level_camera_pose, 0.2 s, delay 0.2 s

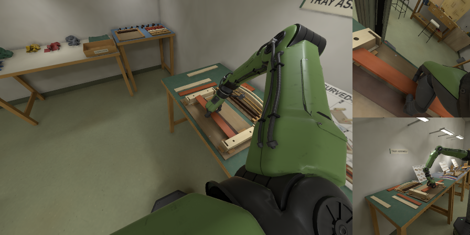R 226 556 464, 18 97 13, -87 22 -44, 21, tips 16 21 107, 17 71 107, 6 44 66, -10 38 58. Base. Head -23 52. Camera 605, 0 78 62, 100 0 0
R556639366518597513413522456021t500500500i500500500m500500500r500500500 B500500500 E500500

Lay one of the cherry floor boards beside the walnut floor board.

R556646366518597513413522456007t501508498i501493498r500500501
